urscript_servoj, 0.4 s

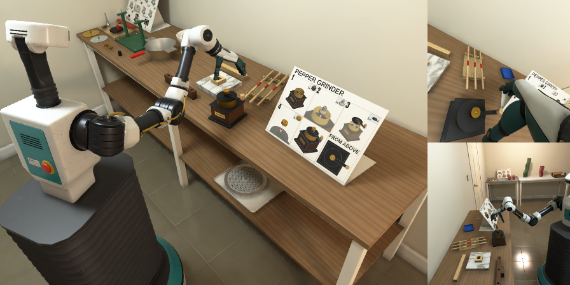R joints 72 1 71 -26 -106 31, 661 -308 237, 0 0 -100, 71 -71 0, 96, tips 15 -12 123, 21 106 124, 4 106 125, -13 107 122, -28 104 102. Torso joints 233. Base. Camera -456 -809 909, 67 36 -65, 42 -91 -7
servoj([1.2602, 0.0127, 1.2478, -0.4498, -1.8449, 0.5359])
rq_move(0)
set_thumb([0.015, -0.012, 0.123])
set_index([0.021, 0.106, 0.124])
set_middle([0.004, 0.106, 0.125])
set_ring([-0.013, 0.107, 0.122])
set_little([-0.028, 0.104, 0.102])
set_torso([0.233])
set_base([0.000, 0.000, 0.0000])

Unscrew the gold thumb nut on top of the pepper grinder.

servoj([1.2605, 0.0131, 1.2446, -0.4485, -1.8424, 0.5377])
set_base([0.005, 0.002, 0.0086])
